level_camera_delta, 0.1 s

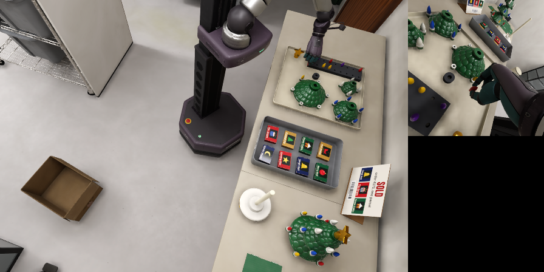R 620 1017 908, 0 100 0, -15 0 -99, 2, tips 15 33 124, 16 57 125, 6 44 68, -10 40 59, -21 41 54. Base. Camera 1953, 4 91 41, 100 -5 0

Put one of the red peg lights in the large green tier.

R459499438500500500498t503514496i502486495m500500498r500501498l500500498 B500500500
